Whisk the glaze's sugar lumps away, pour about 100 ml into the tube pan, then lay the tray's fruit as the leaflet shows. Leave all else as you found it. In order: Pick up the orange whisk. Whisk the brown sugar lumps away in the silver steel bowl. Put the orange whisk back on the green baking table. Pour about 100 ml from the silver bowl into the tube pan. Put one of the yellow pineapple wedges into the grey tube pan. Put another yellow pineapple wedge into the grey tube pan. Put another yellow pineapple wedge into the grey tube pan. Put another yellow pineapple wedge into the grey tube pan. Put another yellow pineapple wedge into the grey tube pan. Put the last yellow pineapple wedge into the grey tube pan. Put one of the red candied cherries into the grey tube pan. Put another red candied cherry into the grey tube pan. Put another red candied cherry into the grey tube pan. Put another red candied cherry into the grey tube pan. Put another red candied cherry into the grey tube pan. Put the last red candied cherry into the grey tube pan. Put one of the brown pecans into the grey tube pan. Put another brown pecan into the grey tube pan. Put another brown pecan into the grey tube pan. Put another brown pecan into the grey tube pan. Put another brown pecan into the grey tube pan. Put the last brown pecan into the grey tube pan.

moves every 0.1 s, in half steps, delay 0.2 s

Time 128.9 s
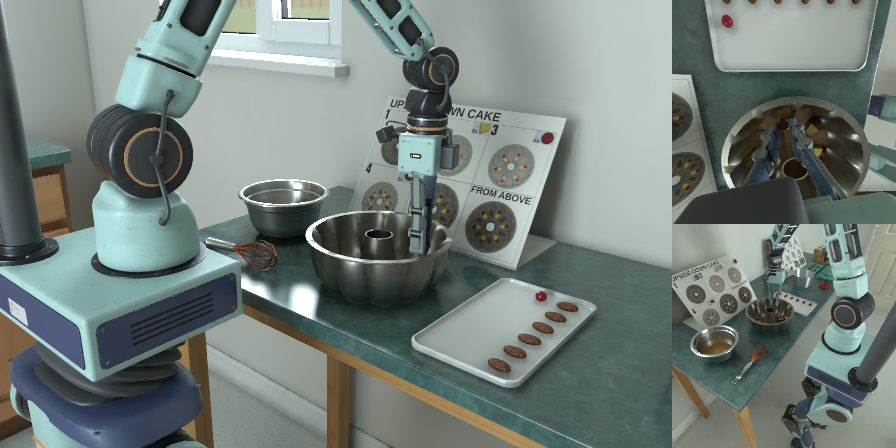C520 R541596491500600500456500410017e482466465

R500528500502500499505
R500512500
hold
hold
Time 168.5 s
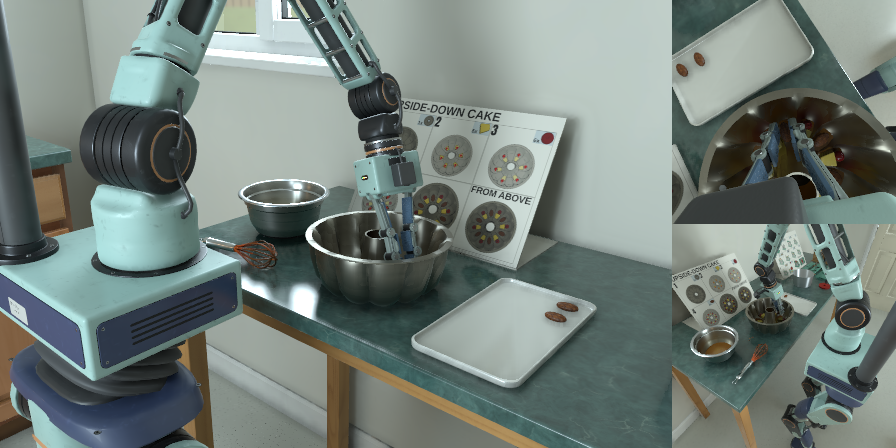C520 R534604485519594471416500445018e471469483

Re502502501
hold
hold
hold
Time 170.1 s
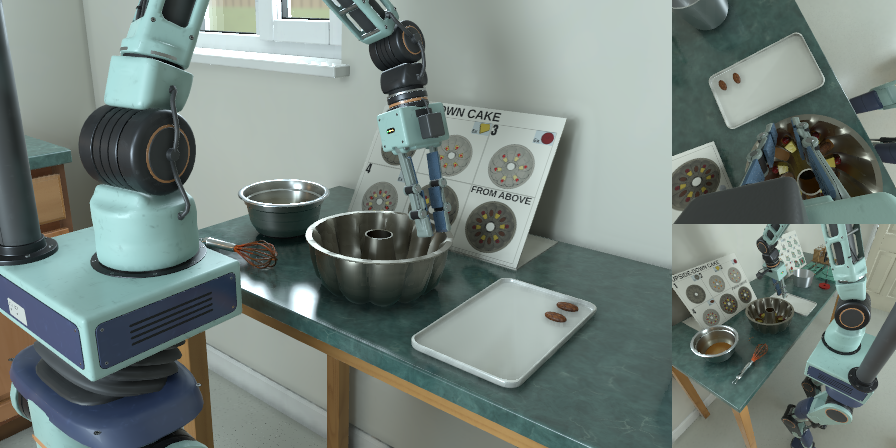C520 R547583481521594473422500438028e469463471

R616512462499488498500
R614514463501488498500
R612522461501486498500
R593544469501488498500
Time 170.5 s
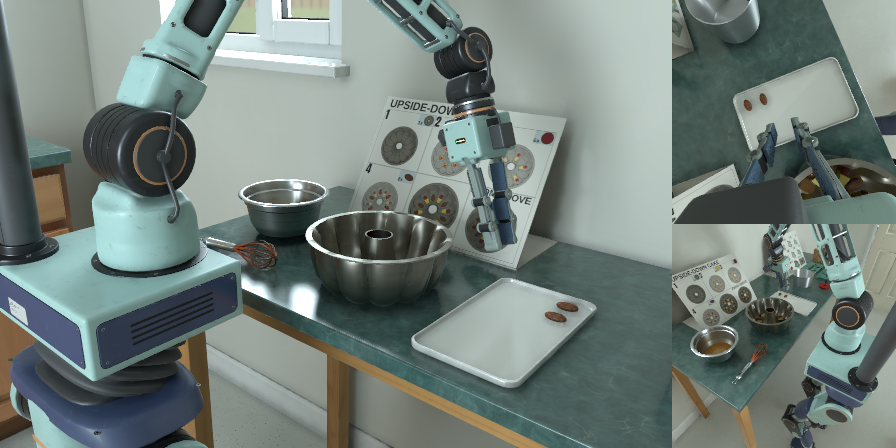C520 R572585472523594475427499431028e484470473

R565564481501490498500e562548490
R535560490499492498500e540534495
R513546496499494498500
R501522504
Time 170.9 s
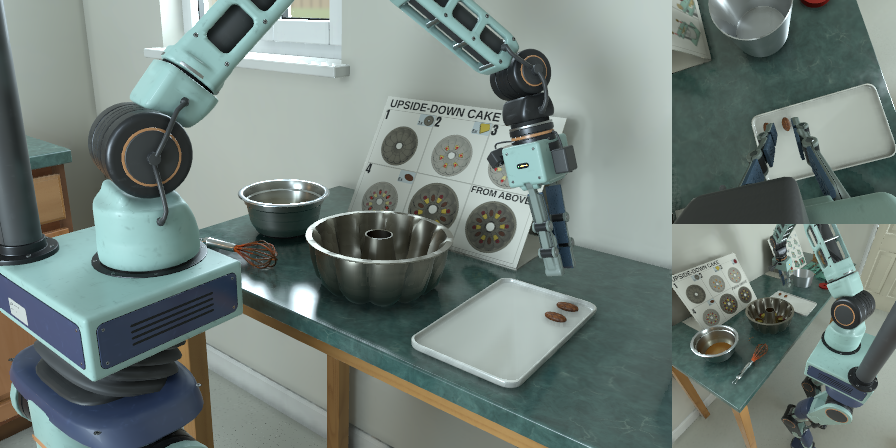C520 R591594466525594477433500426028e500481471

hold
hold
hold
R498510499
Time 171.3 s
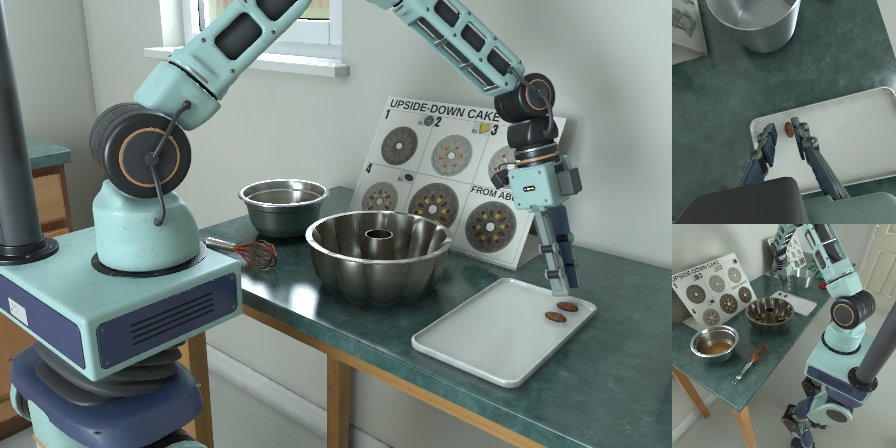C520 R593600465526594478435500424028e503484471

R496524499500504500500
R495540497
R496548499500504500500
R498542499
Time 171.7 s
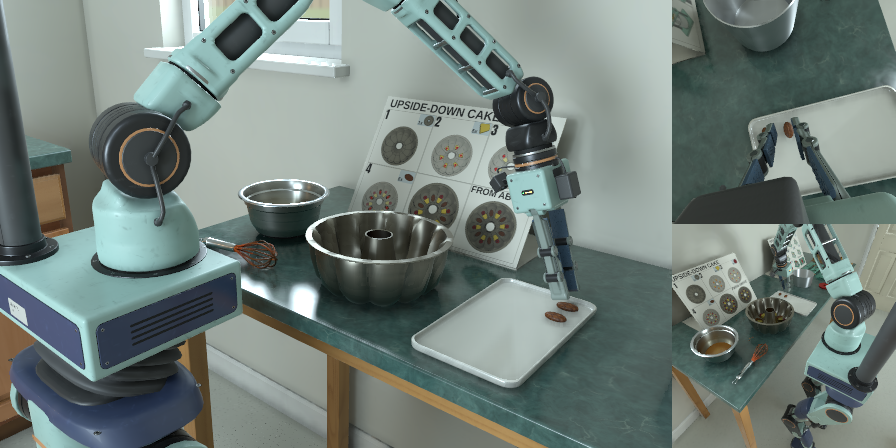C520 R593602465526594477434500425028e504485472

R498528501
R500514500
hold
hold
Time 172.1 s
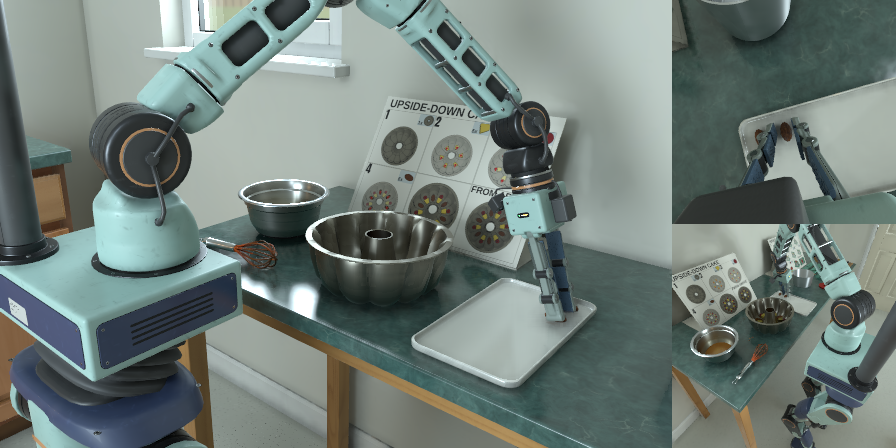C520 R592611465525594477433500426028e507489474

R498500501502500499488
hold
R500500500500500500500
hold
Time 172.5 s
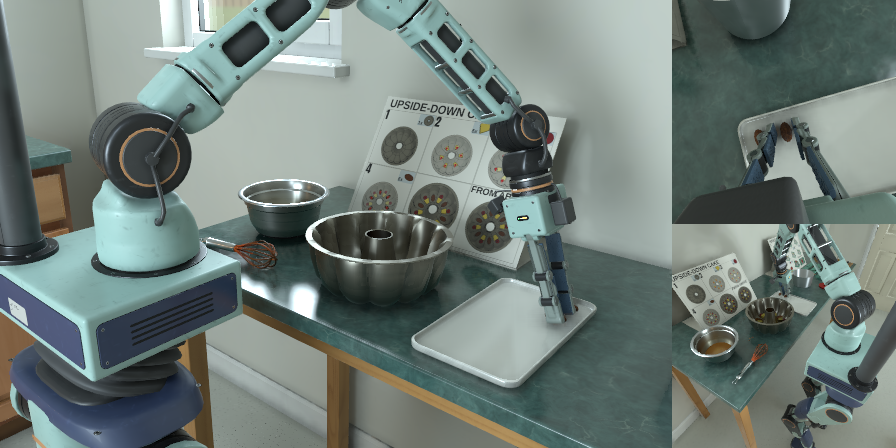C520 R592611465526594477433500426028e507489474

hold
hold
R500482500500496500500
R500460500500492500500
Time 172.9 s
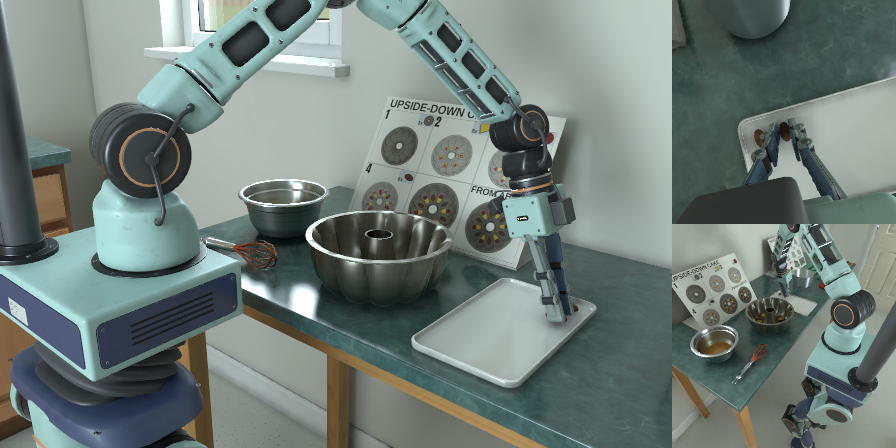C520 R592611465526594477433500426018e507489474

R498424501500484500500
R493400504500478500500
R474392518500470500500
R450402535498464501500
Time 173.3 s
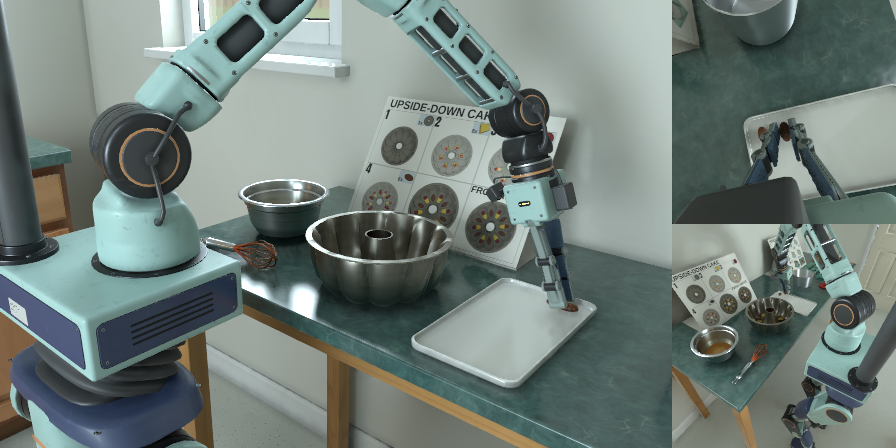C520 R592603465527594479438500421018e503483471

R423436556499464502500
R403470568499464502500
R393488577501464502500
R391494578500466500500
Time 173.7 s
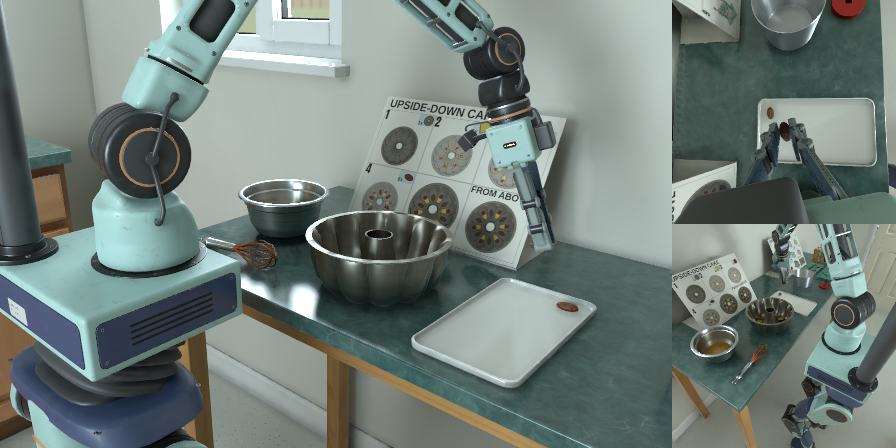C520 R582583472532594486459500409018e488469465

R393496577500468500500
R398498573499468502500
R405504567499468502500
R421512556501472502500
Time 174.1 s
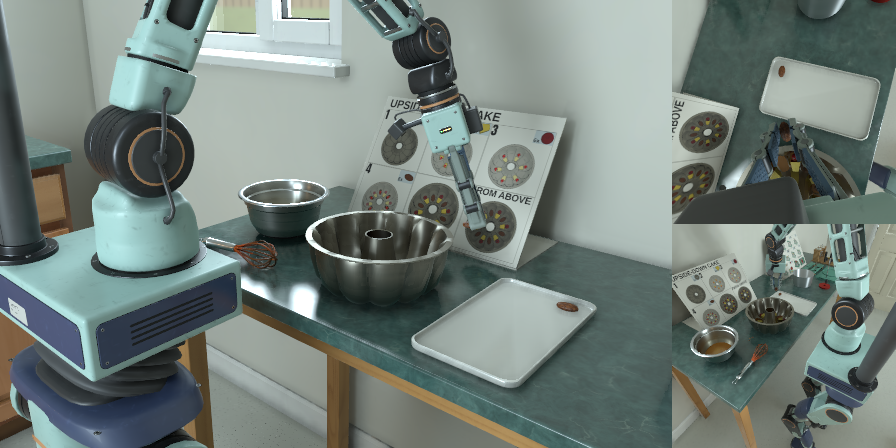C520 R559581488535594495484500401018e472461462

R452526535501482502500
R480534516501490502500
R495524504
R498508501501498502500
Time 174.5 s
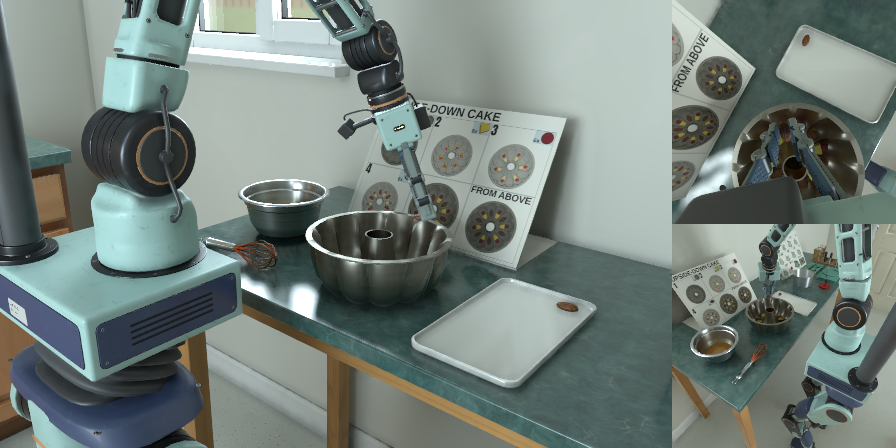C520 R542583500535594501504500400018e465458461

hold
hold
R500514500
R500532500
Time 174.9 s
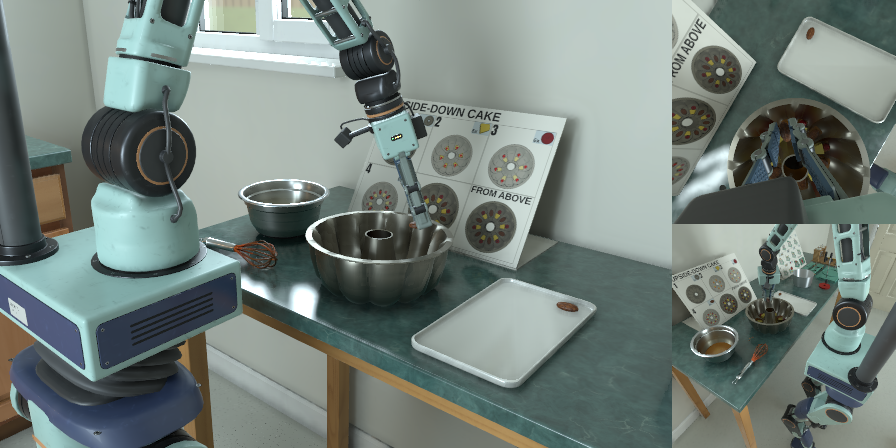C520 R541586500534594502506500400018e466459462

R501558502
R501574502
R501578502
R500568500
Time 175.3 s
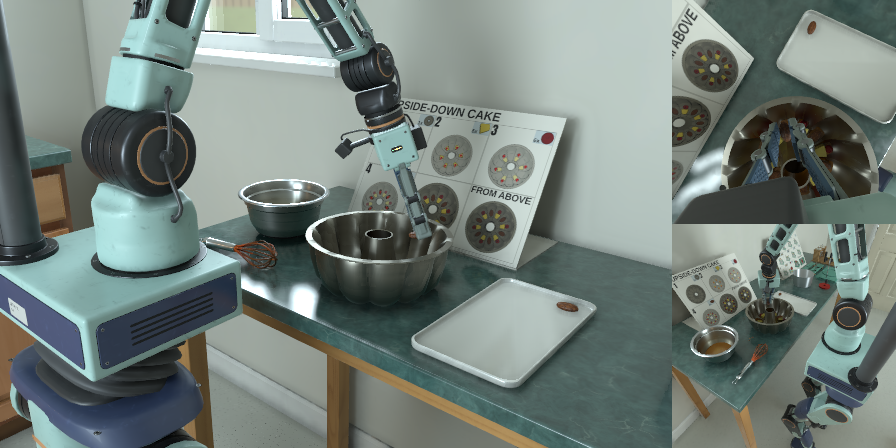C520 R541593500534594502506500400018e469461466

R500548500
R499530498500500500503
R500514500
hold
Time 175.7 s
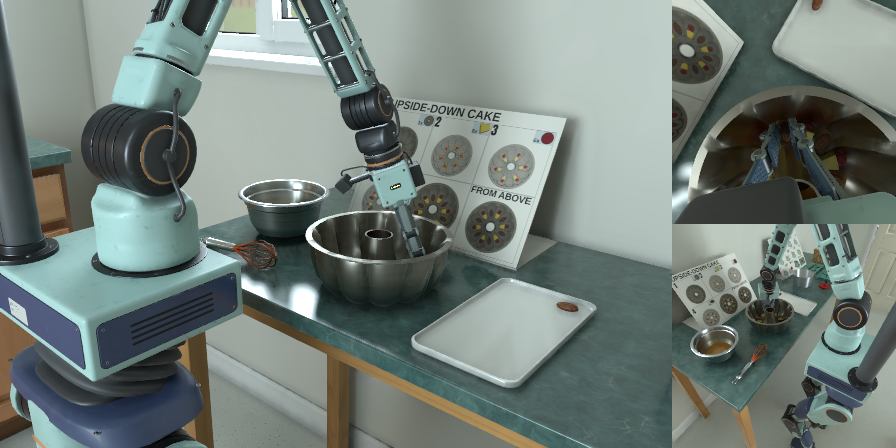C520 R541607501534594502506500400018e475467477

hold
hold
R500488500500502500500
R500468500500504500507
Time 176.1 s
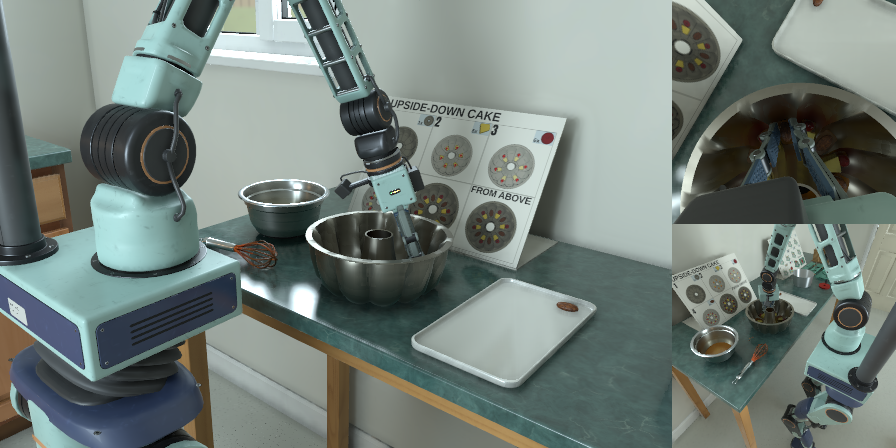C520 R541608501534594502506500400021e475468478

R502432499500508500500e477468448
R503404497500512500500
R516398489500516500500
R535412484501518502500
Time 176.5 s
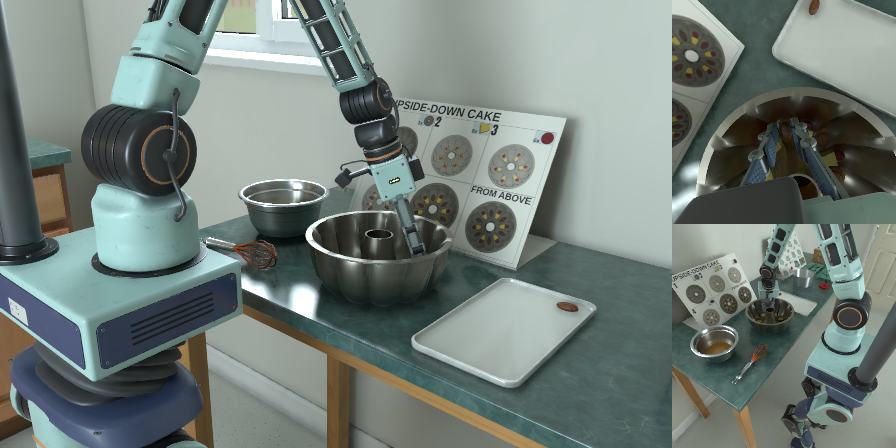C520 R541601501534594501503500400028e472465473

R568452470501522502500
R598484457500524500500
R610506449498526501500
R612510449500524500500
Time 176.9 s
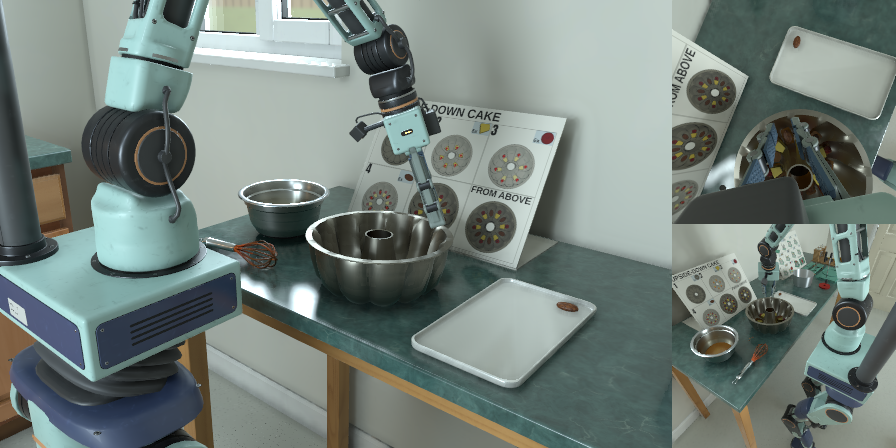C520 R549583497534594497489500401028e469460464

R616512447499524498500
R616512447499526498500
R614514448499526498500
R608522450501524498500
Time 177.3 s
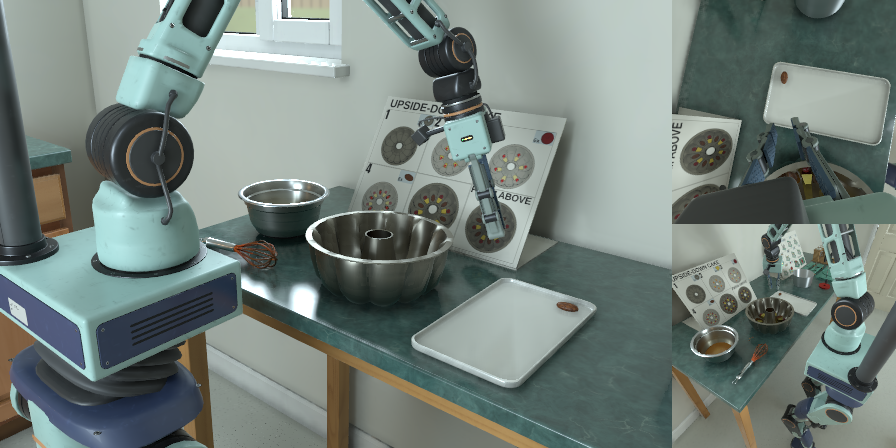C520 R573585486532594490471500404028e484468468

R590544459501524498500
R565564473499522498500
R533560486499514498500
R512542497499508496500
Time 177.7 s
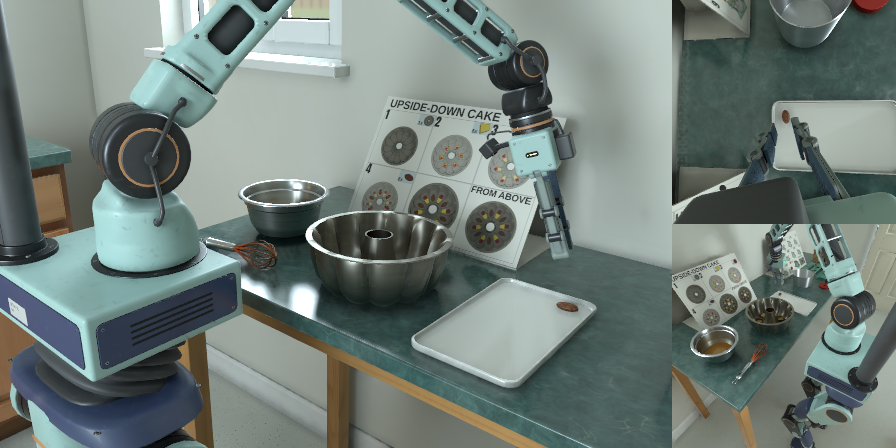C520 R596591476529594485454500411028e501481470

R502522499
hold
hold
hold
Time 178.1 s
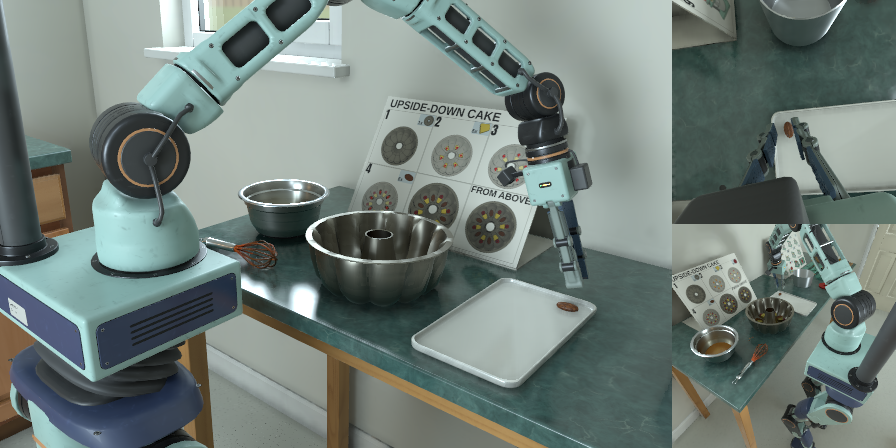C520 R600601474528594481447499415028e507488473

hold
R498510499502502499500
R497520497502506499500
R496534495500508500500
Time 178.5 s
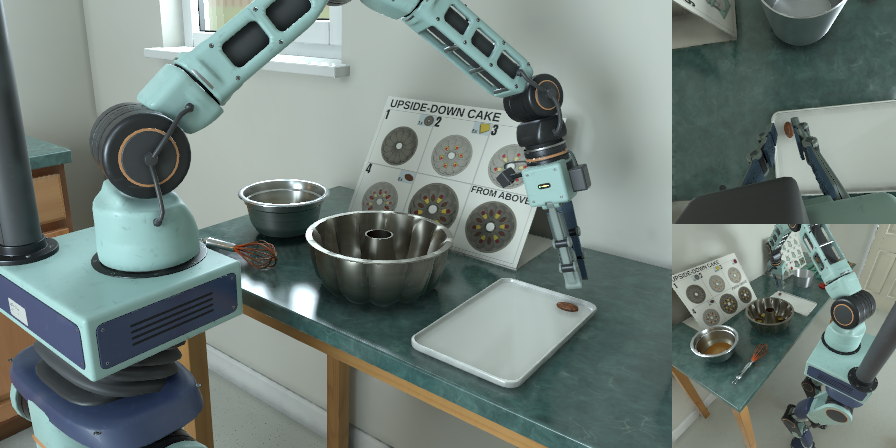C520 R600601474529594481447500415028e507488473

R497544497500506500500
R498540499
R499528498
hold
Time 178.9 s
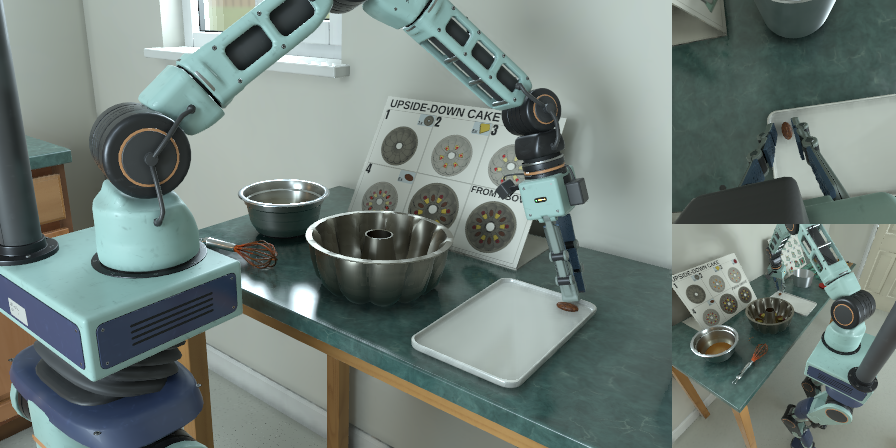C520 R600607474528594481443500418028e509491474

R500504500
hold
R500500500500500500488
hold
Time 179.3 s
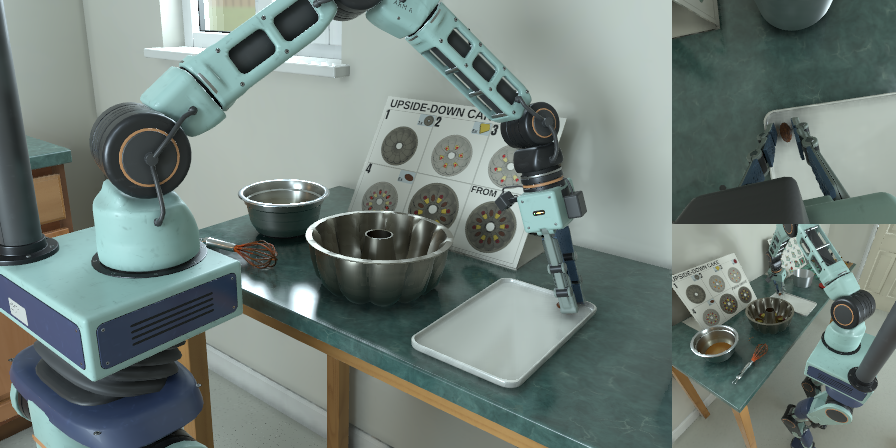C520 R600611473528594481443501418028e510493475

hold
hold
hold
hold
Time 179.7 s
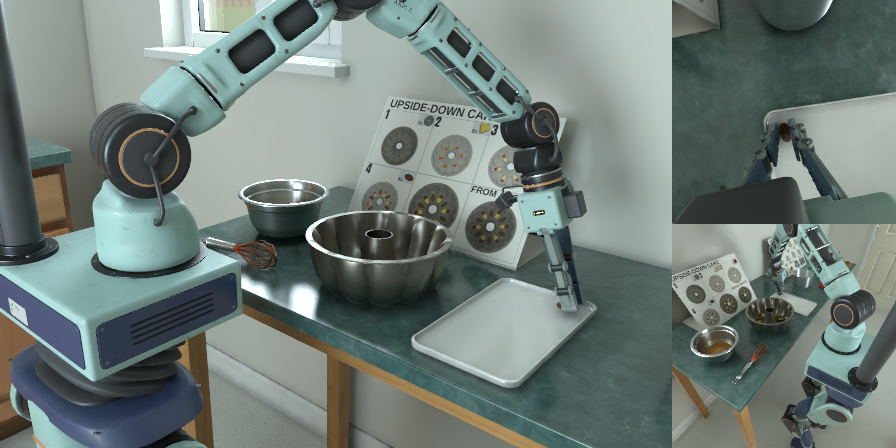C520 R600611473528594481443501418018e510493475

R500482500500494500500
R500460500500484500500
R498424501501472502500
R493398504501458502500
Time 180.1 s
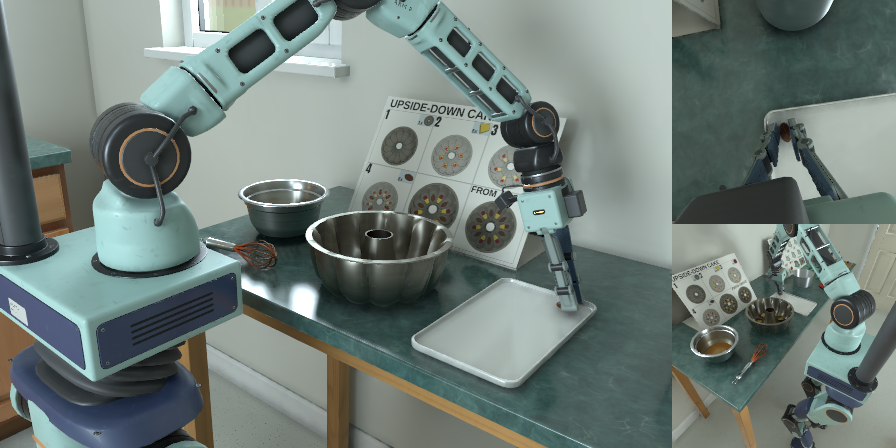C520 R600610473529594481444500417018e509492474

R470390519500444500500e446418435
R440406538500434500500
R414440556501432502500
R394472566501432502500
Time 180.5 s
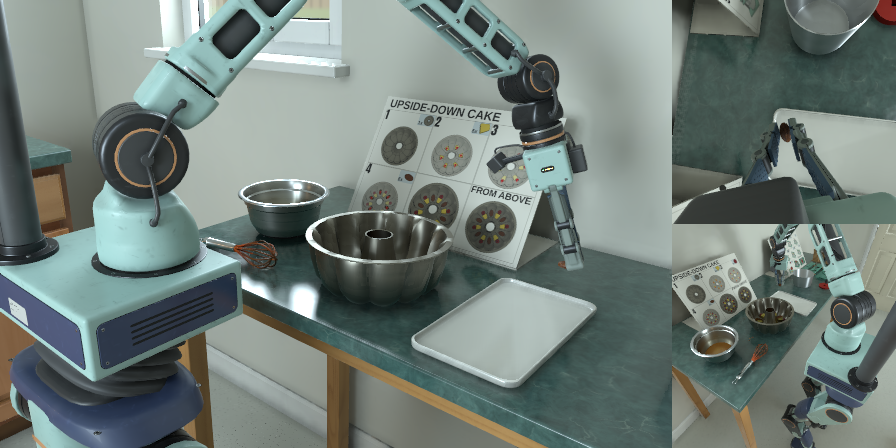C520 R597590475533594491472500404018e501478464

R386492573501434502500
R386496573501438502500
R384498573499438502500
R384496573501436502500
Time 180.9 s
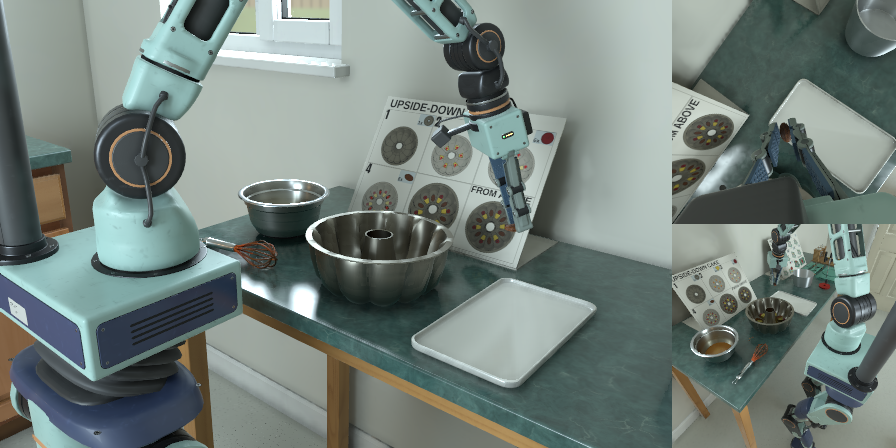C520 R576581488534594508522500402018e486465454

R382496574501436502500
R387498570501438502500
R395506568501440502500
R412514557501448504500
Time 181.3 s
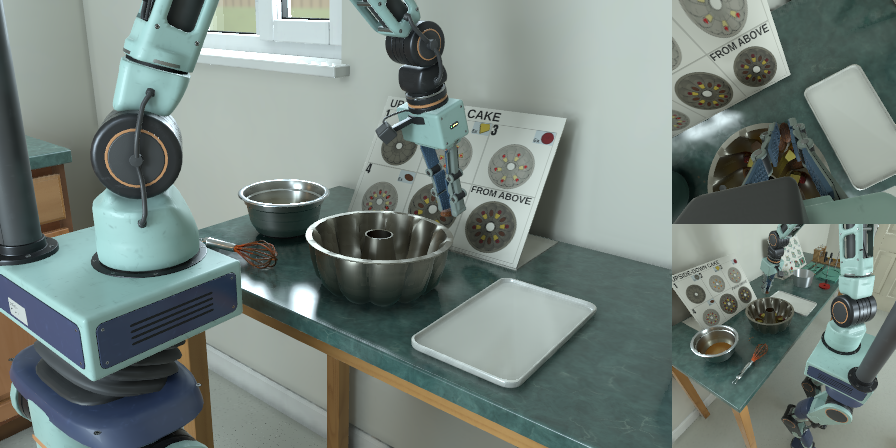C520 R551580503527594522563499423018e475460450

R446526535501464504500
R475534516501478502500
R493524506501490502500
hold
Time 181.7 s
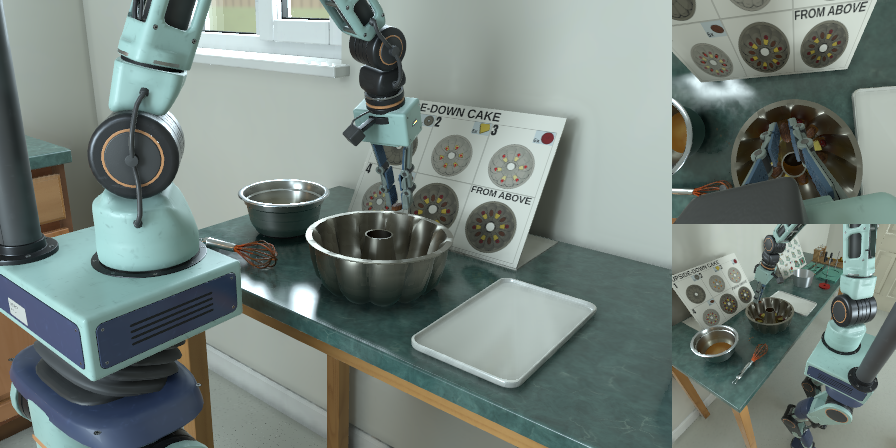C520 R532583515517594530587499451018e473459449

R500500500
hold
hold
hold
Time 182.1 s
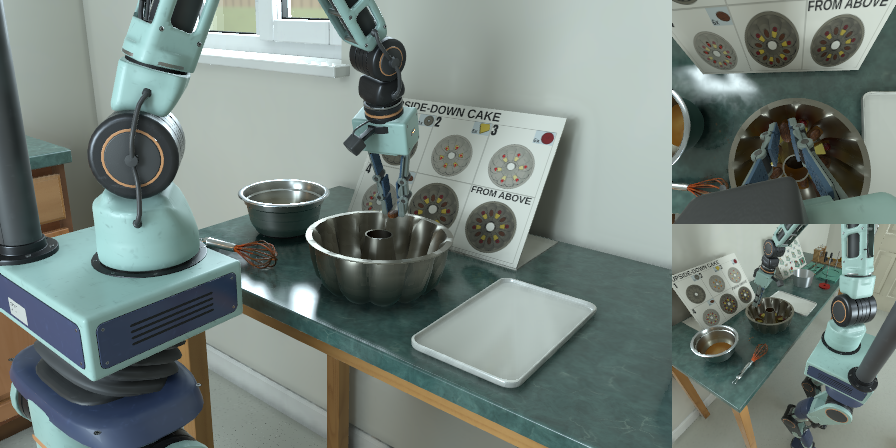C520 R531586515515594530589500455018e476460449

R500514500
R502532499
R502558499
R501574498
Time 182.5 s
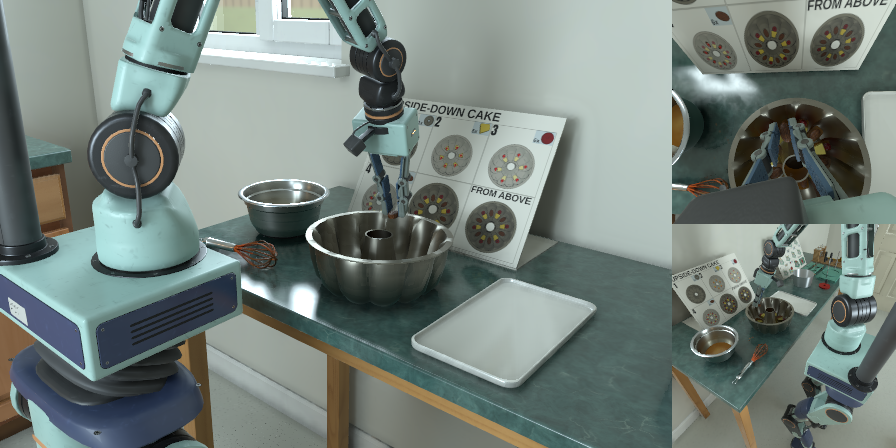C520 R531587515515594530589500455018e476460449

R499578498
R500568500
R498550501
R500532500499500498503
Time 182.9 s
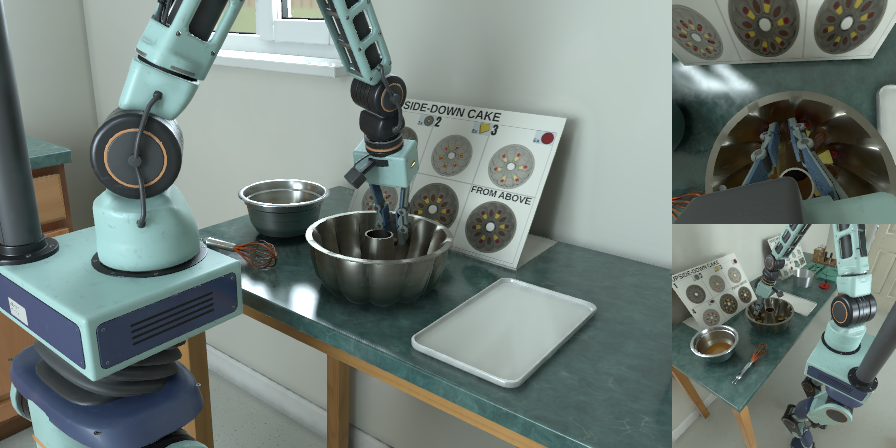C520 R532601515515594531589501455018e487465453

R499514498
hold
hold
hold
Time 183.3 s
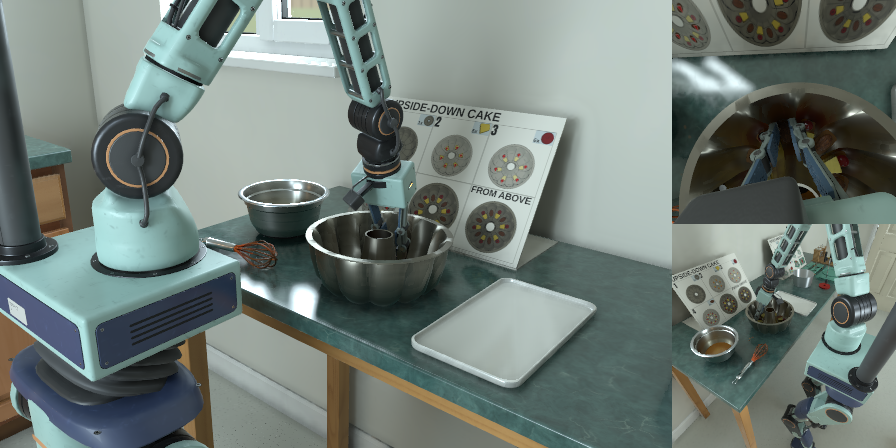C520 R531608515516594531589500455021e491468456

hold
hold
hold
R502484501
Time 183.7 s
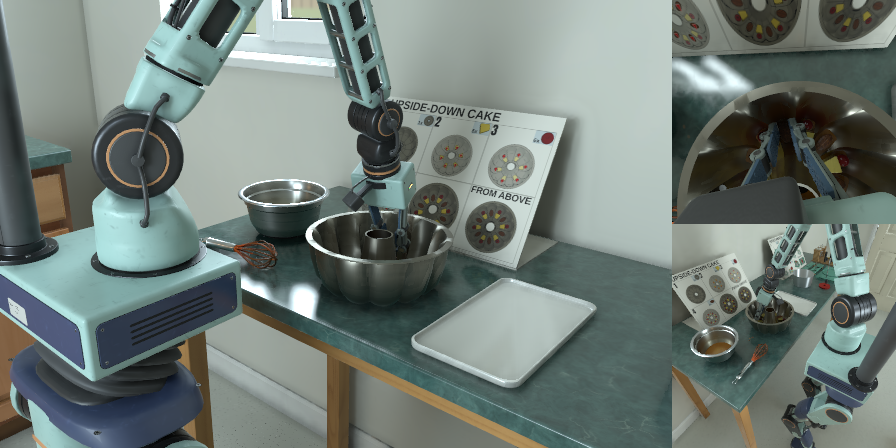C520 R531609515516594531589500455021e491469456

R502462501
R501424502
R497394497499500502529
R486380479491500505500
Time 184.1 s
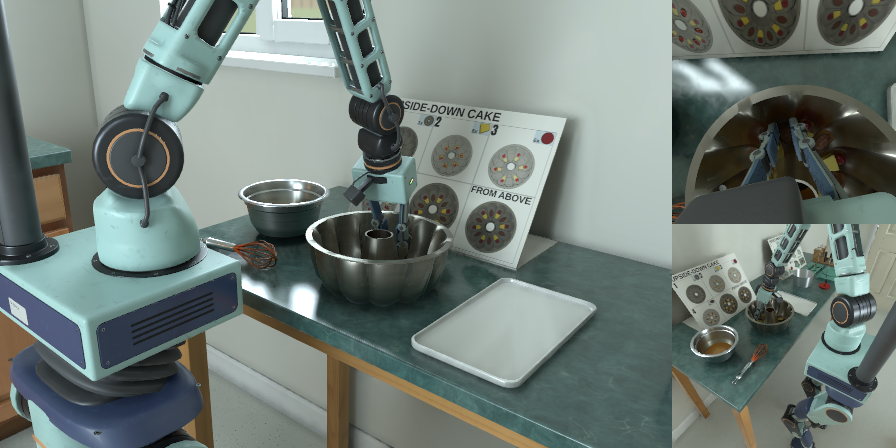C520 R532605515516594530589500455021e489467455

R469382459484500509540
R457388444477500513540
R449394434473500516540
R449402434472500517540
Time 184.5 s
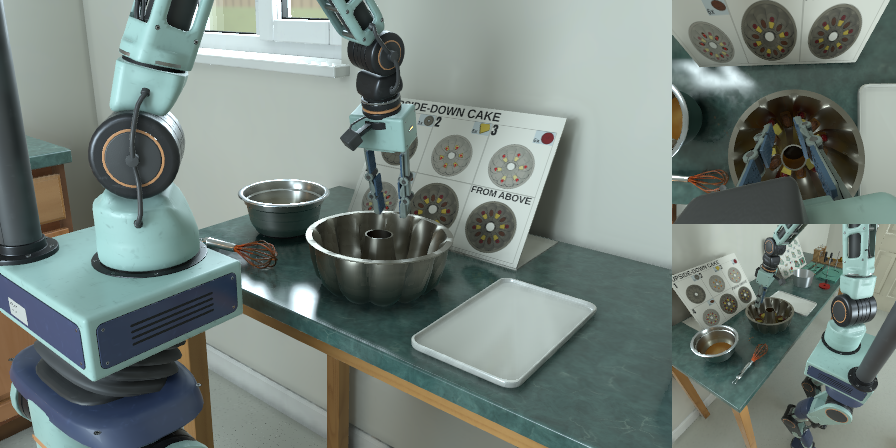C520 R529582511513596525589500455043e470458448

R455412438473500516540
R466434454481500512540
R478458469486500508539
R489482484
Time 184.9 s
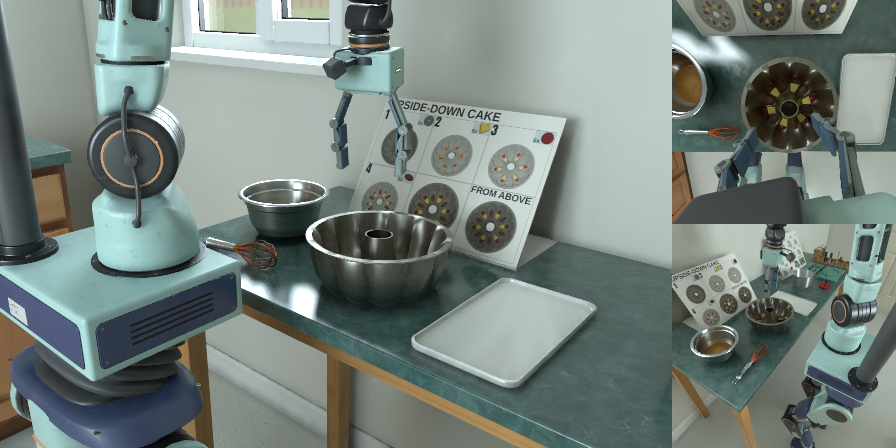C520 R519561497503600506589500455099e453454445

hold
hold
R500500500
hold
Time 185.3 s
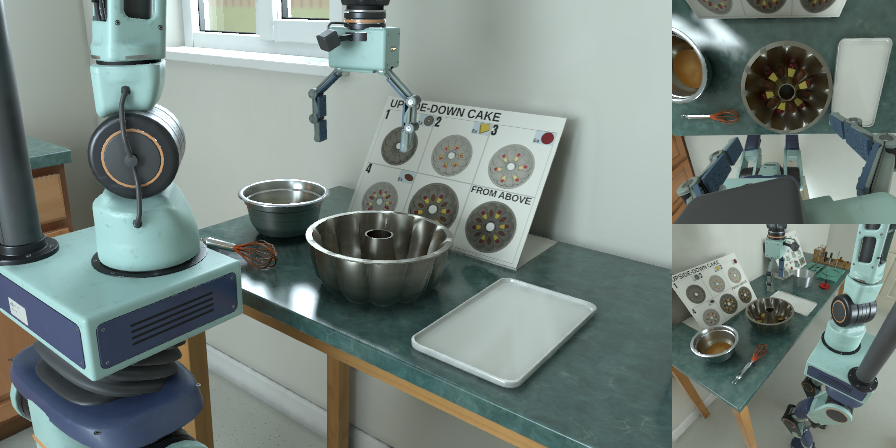C520 R516555493500600500589501455138e449454444

hold
hold
hold
hold
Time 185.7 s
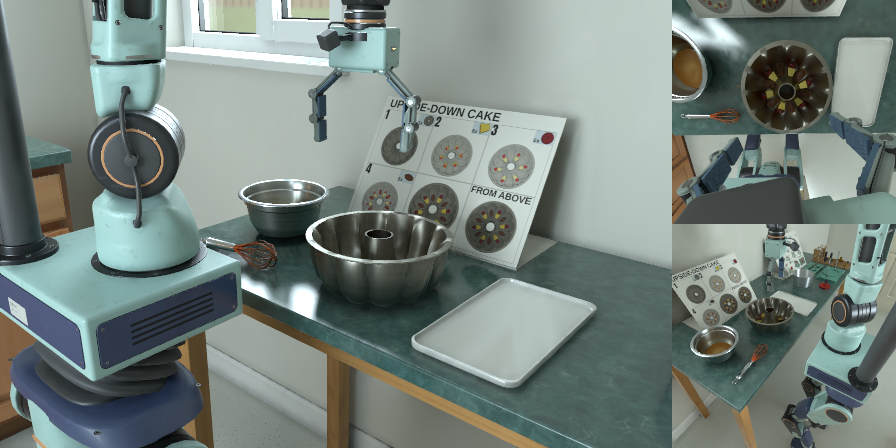C520 R516555493499600500589501455138e450454445

hold
hold
hold
hold
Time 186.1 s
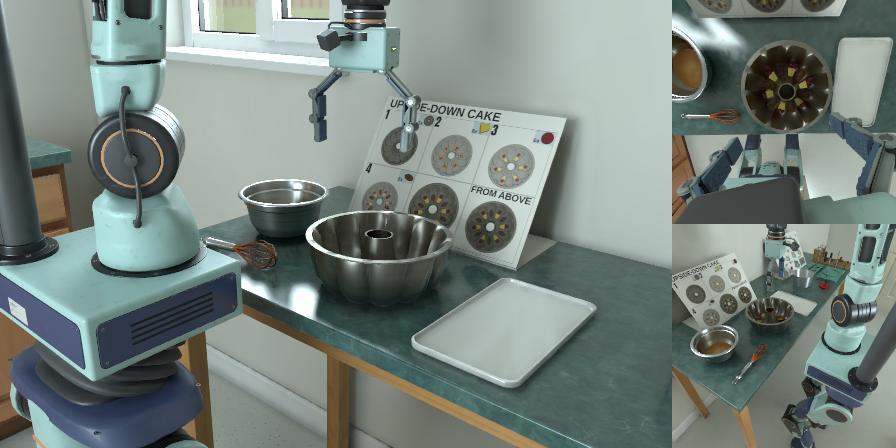C520 R516555493499600500589501455138e450454445

hold
hold
hold
hold
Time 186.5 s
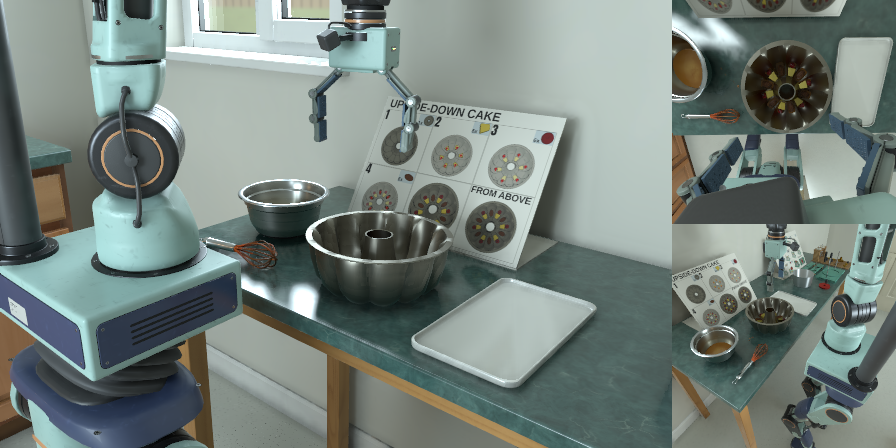C520 R516555493499600500589501455138e450454445

hold
hold
hold
hold
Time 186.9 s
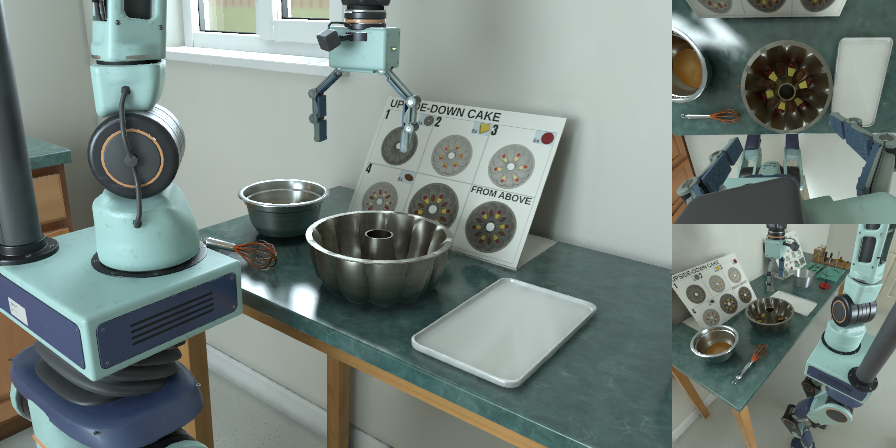C520 R516555493499600500589501455138e450454445

done
